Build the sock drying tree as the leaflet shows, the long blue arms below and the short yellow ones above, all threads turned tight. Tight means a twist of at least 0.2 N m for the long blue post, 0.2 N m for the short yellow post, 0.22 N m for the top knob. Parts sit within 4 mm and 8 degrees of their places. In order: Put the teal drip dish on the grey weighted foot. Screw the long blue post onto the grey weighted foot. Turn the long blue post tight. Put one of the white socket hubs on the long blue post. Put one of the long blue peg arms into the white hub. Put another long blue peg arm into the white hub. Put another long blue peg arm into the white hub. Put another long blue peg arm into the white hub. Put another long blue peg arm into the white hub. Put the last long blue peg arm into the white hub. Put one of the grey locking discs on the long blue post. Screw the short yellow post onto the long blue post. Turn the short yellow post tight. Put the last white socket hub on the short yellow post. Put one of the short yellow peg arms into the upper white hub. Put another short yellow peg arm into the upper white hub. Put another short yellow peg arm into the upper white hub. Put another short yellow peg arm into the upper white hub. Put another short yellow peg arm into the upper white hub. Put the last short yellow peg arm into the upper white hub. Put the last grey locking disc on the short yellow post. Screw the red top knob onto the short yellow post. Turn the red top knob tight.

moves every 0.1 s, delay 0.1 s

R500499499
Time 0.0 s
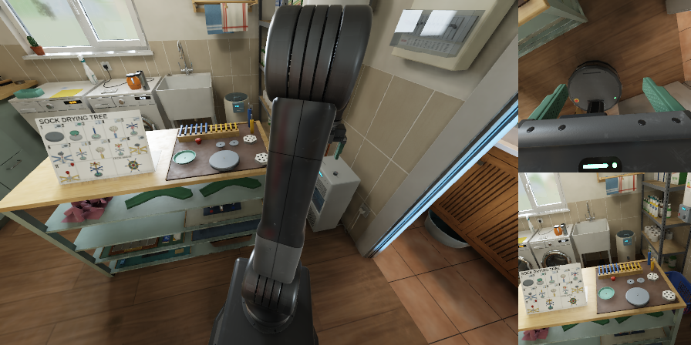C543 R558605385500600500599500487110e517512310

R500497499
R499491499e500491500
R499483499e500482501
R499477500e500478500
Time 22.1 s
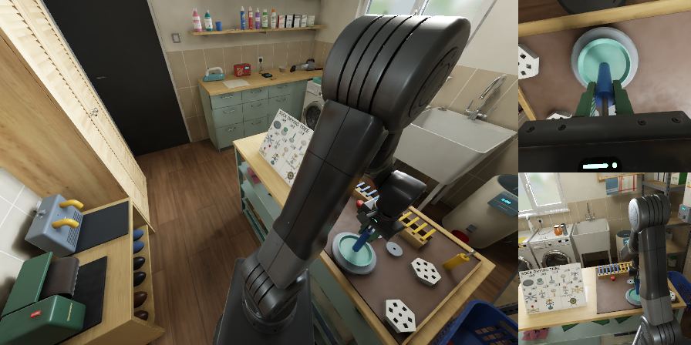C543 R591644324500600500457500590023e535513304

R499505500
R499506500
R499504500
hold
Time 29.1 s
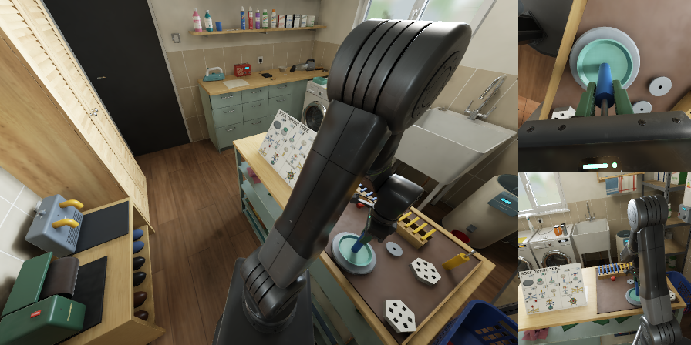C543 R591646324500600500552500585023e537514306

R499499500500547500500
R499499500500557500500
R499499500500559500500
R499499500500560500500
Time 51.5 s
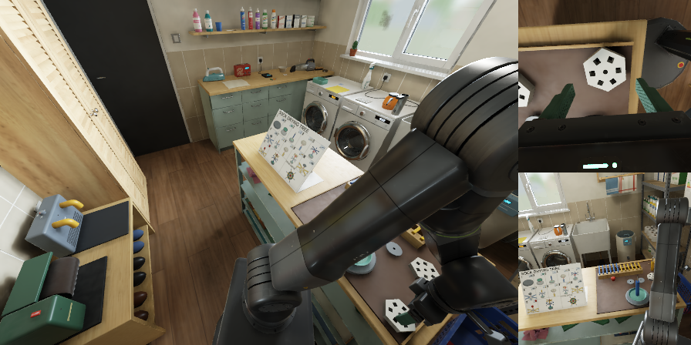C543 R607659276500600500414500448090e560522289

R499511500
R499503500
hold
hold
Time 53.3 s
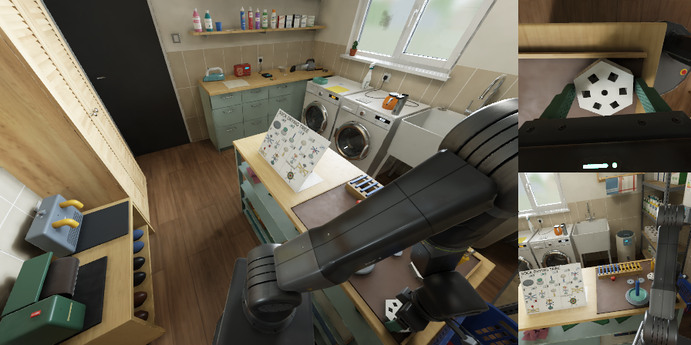C543 R607675276500600500416500446078e574531290

hold
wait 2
R498486502
R498471504500499500500
R495458511500495499500
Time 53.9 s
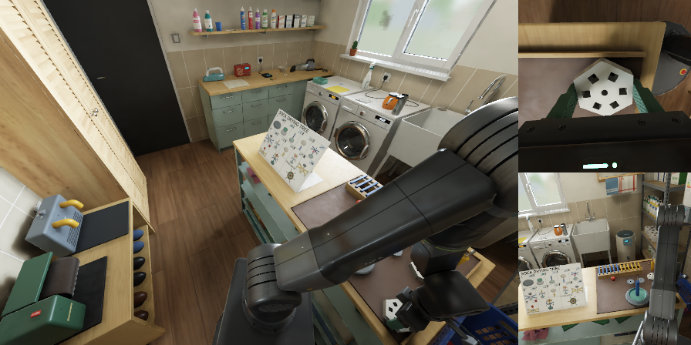C543 R607673276499600500416500446075e571529290

R493451519500492500500
R490449526500491500500
R489451531500490500500
R488454535500489500500
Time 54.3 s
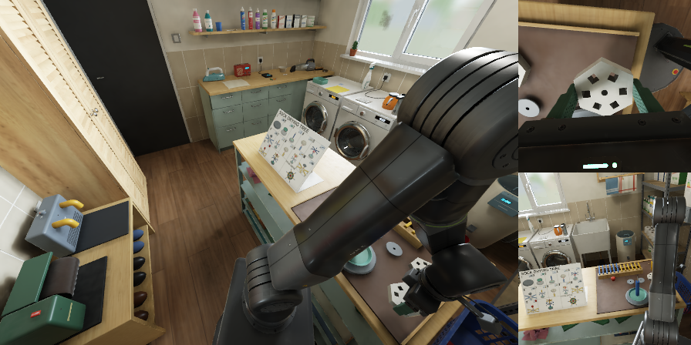C543 R604653283500600500421500438075e552518292

R488456537500489501500
R487458539500489501500
R486460541501489500500
R484464544501489500500
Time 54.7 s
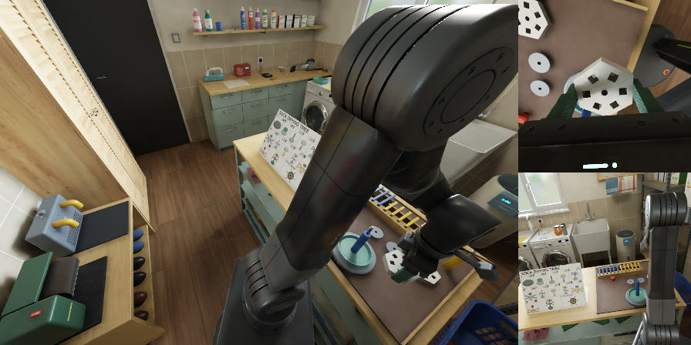C543 R599633299500600499433500426075e532511293

R484470545500490501500
R486483543500492501500
R488496537501495500500
R492508523501497500500
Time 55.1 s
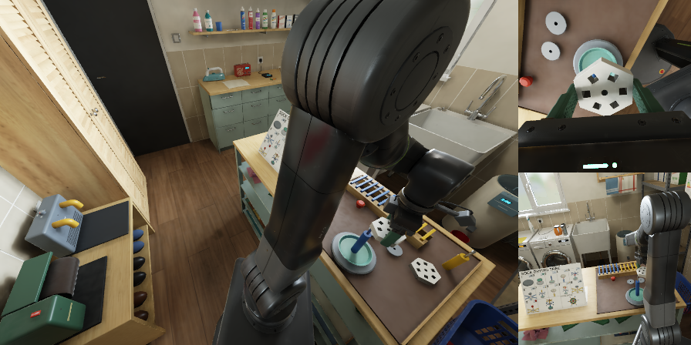C543 R593621317500600499444499417075e521509293

R496514510
R499510503
R499503501
hold
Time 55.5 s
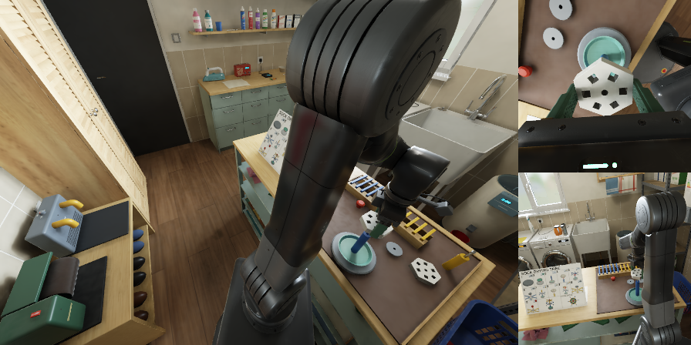C543 R591625324500600500447500415075e523510295

hold
R500500500
R500501500
R500502500
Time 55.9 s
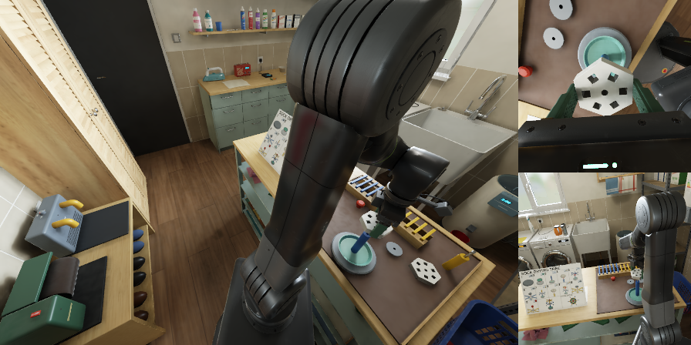C543 R591625324500600500447500415075e523510295

R499503500
R499505500
R499508500
R499512500
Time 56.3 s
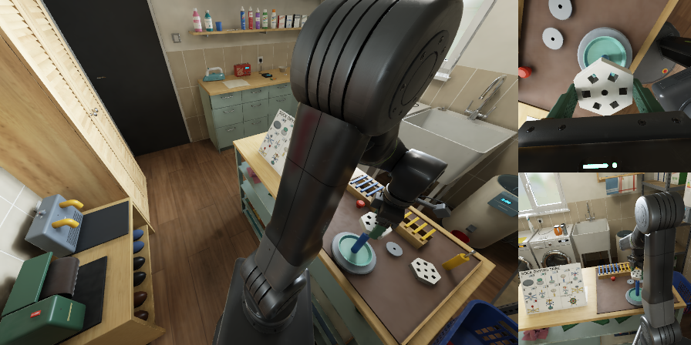C543 R591627324500600500447500415075e524510296

R499516500
R499518500
R499517500
R499513500
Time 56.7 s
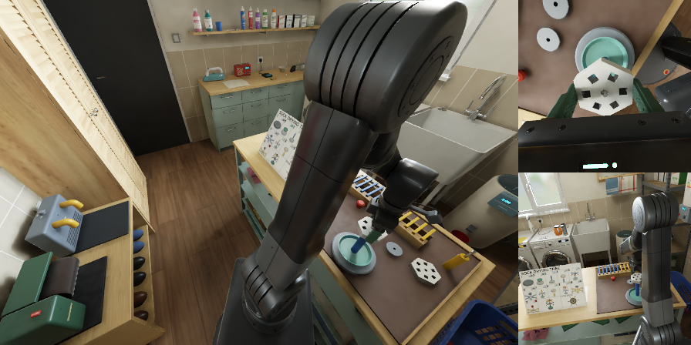C543 R591634324500600500447500415075e528511299

R499508500
R499503500
hold
hold
R499500500500500500511
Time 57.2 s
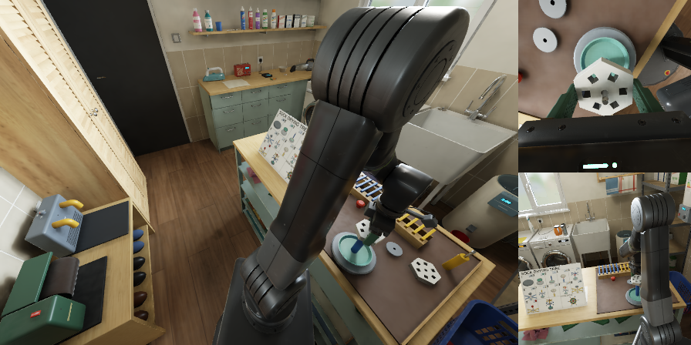C543 R591638324500600500447500415075e531512301

hold
hold
hold
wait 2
R500491500
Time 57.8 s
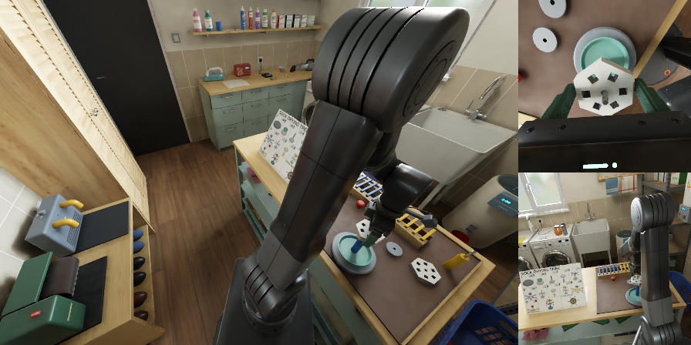C543 R591638324500600500447500415086e531512301

R500476500
R502460503
R507449508
R516447517500500500460
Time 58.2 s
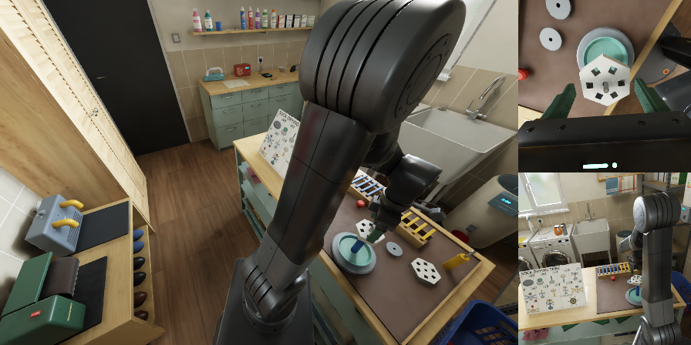C543 R592628325500600500447500415086e525510297

R525451526500500501460
R533460534500499501460
R538469540500498500500
R541478543500494500460
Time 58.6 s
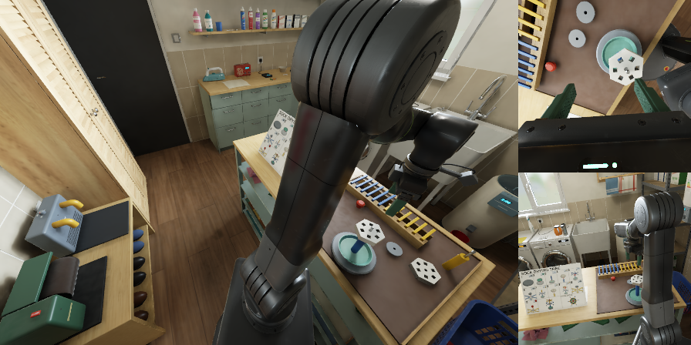C543 R602607335500600500447500415076e526511298

R543486544500487500466
R544494545500482500500
R543502545500479499500
R542512544501478499500
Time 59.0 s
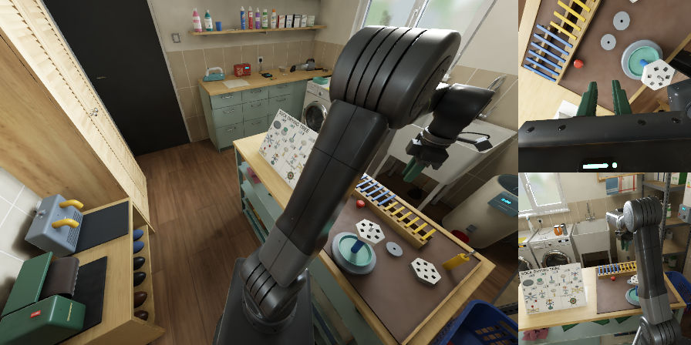C543 R621600354499600500462499407021e542517312

R540520543501478500500
R537530539500477500500
R532541533500477499500
R525550525501477499500
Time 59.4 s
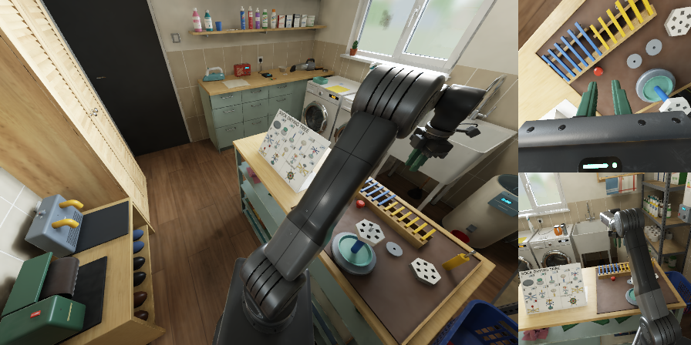C543 R638608372499600499495499400021e559532327

R517557517501477499500
R508561509501478499500
R500563502501479499500
R495558496501483500500
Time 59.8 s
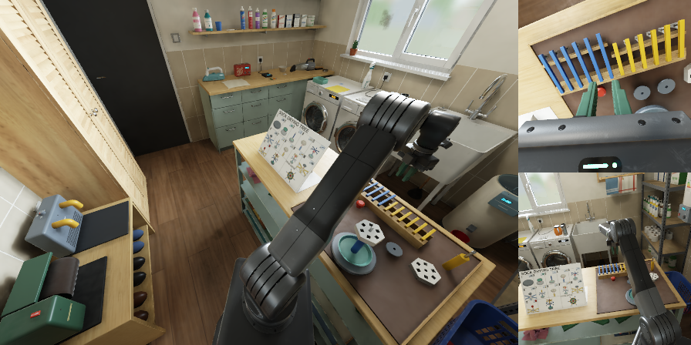C543 R647632380500600500529500404021e570545337

R492551492500489500500
R492540491500494499500
R492528492
R494515495
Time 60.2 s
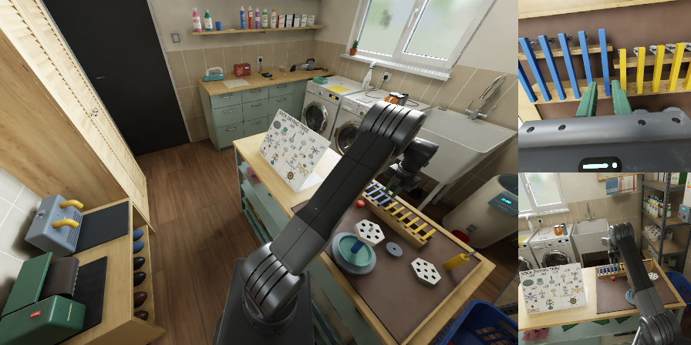C543 R644655378500600500546500411021e573551340

R497506497
hold
hold
hold
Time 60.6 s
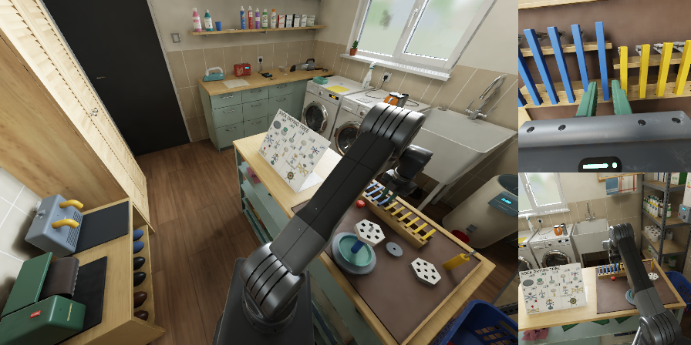C543 R643660377500600500546500411021e574551340

hold
hold
R499498499
hold
R499498499
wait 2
R499505499
R499512499
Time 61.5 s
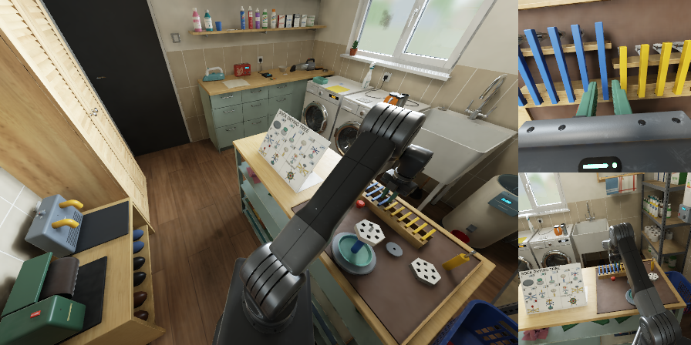C543 R643659377500600500546500411021e574551340

R499514499500499500500
R498511499
R498507499
R499504500
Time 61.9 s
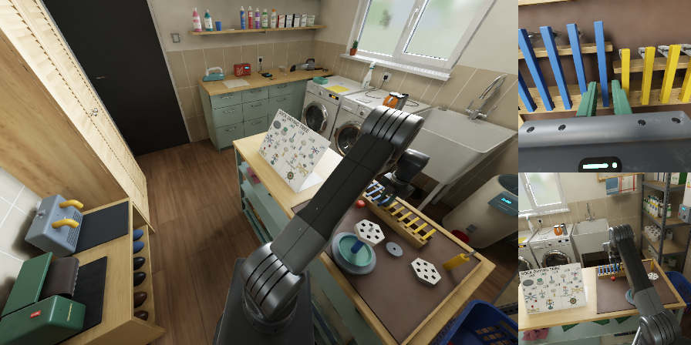C543 R643665377500600500547500412021e575554341

R499502500
hold
R499499499500500500479
R499499499
hold
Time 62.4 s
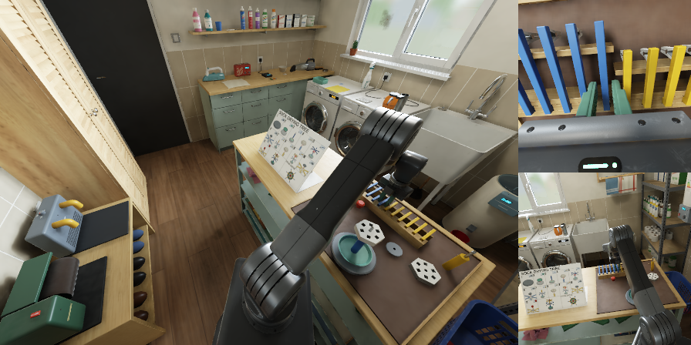C543 R643666377500600500547500412021e575554341

hold
hold
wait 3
R499486499
R499471499
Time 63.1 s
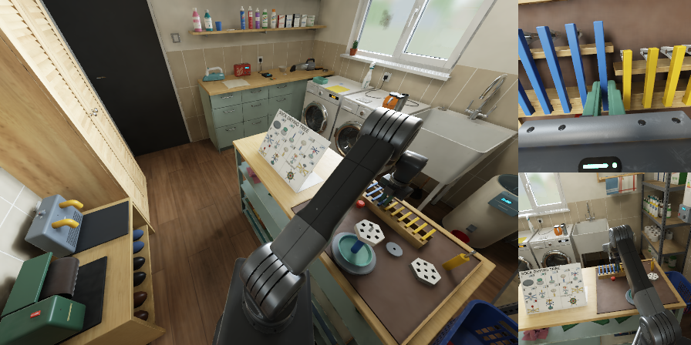C543 R643666377500600500547500412009e575554341

R501456501500501500500
R501448500500504500500
R495448489500513500500
R486454476500522500500
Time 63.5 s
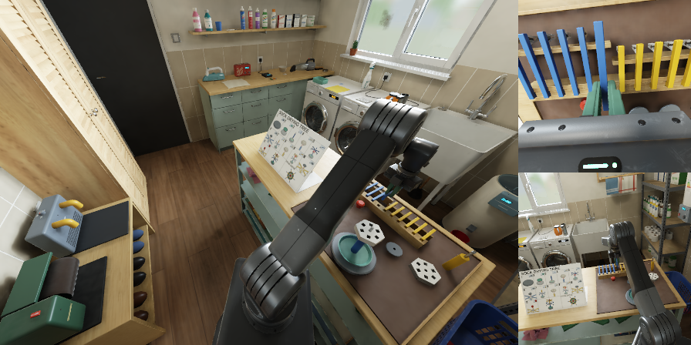C543 R644649377500600500545500411009e571547338

R477465464500528500500
R471474457500532500500
R468480455500533500500
R466484454500533501500
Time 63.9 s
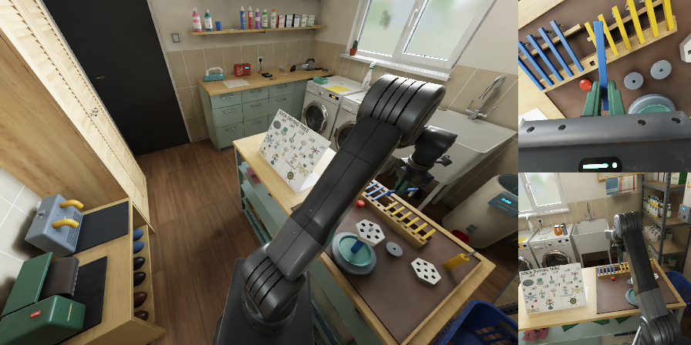C543 R635634364501600500506500400009e561532326

R466487453500533501500
R465489453499533500500
R465491452499533500500
R465492453500533500500
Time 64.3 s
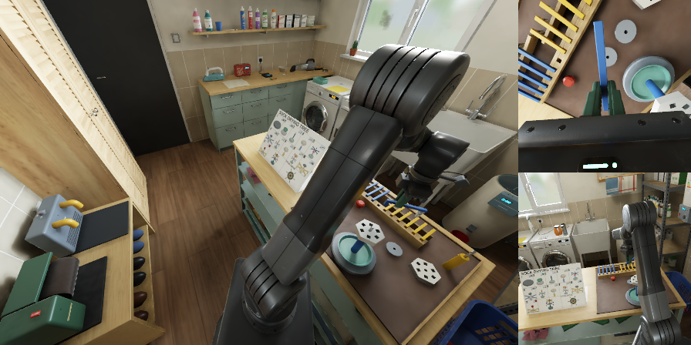C543 R621628344500600500457500410009e548520313

R465494453500533501500
R466496455500531501500
R470499460499524500500
R474501466499515500500
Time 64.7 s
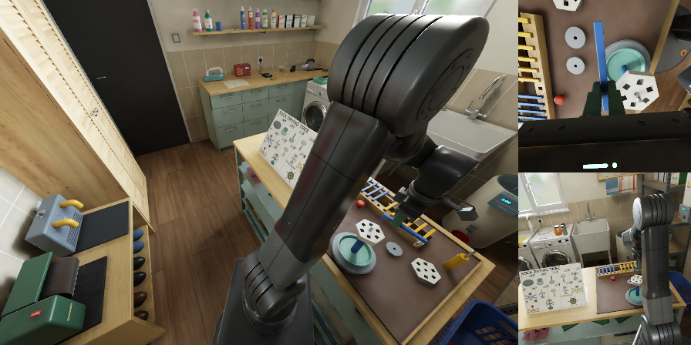C543 R606625323500600501419500441009e534513300

R481503476499507500500
R488505485500503500500
R494504493
hold
